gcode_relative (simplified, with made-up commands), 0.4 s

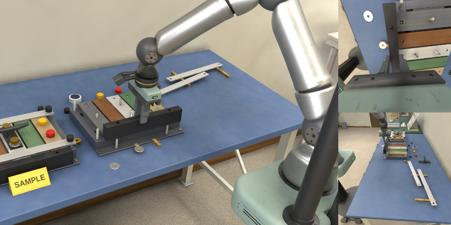R 448 310 883, 8 -1 -100, 100 0 8, 25. Base. Camera -492 926 1592, 68 -52 -52, -55 -83 11

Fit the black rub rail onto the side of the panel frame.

G91 G1 X-0.6 Y-1.0 Z-13.7 A0.1 B-1.6 C0.0 S10.9
